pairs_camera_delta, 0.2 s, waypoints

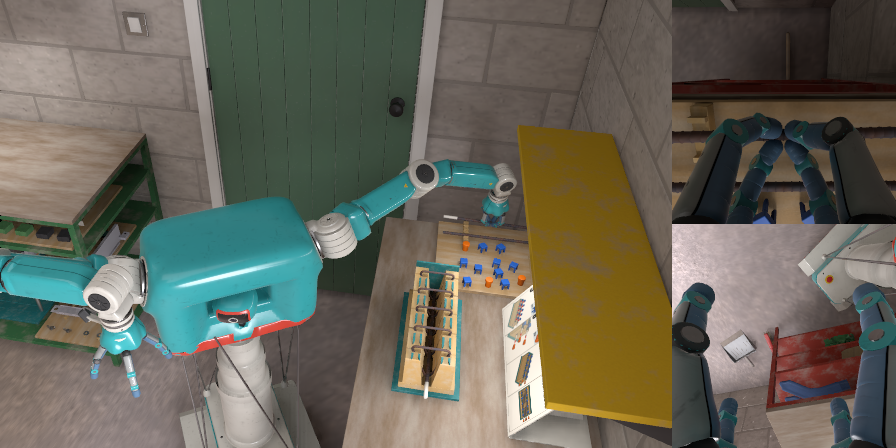R -415 284 1236, -1 78 62, 93 -21 29, 126, tips 0 -73 123, 72 0 123, 0 72 123, -72 0 123. L 511 -8 2002, 4 61 79, 82 -47 32, 7, tips 0 10 121, 11 0 122, 0 -10 122, -10 0 122. Base. Camera 1287, 1 -78 -62

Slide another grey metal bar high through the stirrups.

R: position x=+0 y=+0 z=+0 | L: position x=+0 y=-10 z=-8 rotation rx=+0.0 ry=+0.0 rz=-0.1 grip=-7 thumb thumb_x=+0 thumb_y=-28 thumb_z=-24 index index_x=-39 index_y=+0 index_z=-40 middle middle_x=+0 middle_y=+37 middle_z=-39 ring ring_x=+39 ring_y=+0 ring_z=-41 | base forward=+0 left=+0 turn_left=+0.0
